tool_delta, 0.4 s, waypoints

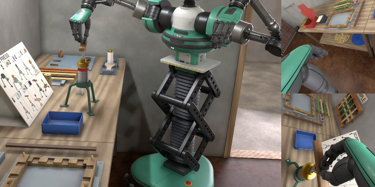R -244 341 1562, 1 100 0, -50 0 -86, 19, tips 13 26 124, 24 60 125, 6 59 125, -10 41 57, -21 41 51. L 322 274 1326, 0 100 0, 65 0 76, 96, tips 15 12 123, 21 -106 124, 4 -106 125, -13 -107 122, -28 -104 102. Base. Camera 1472, 2 35 94, 100 -5 0

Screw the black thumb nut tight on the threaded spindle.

R503499500500500603485t504509498i499493498m500495498r500502499l500500500 L499500500500500500500 B500500500
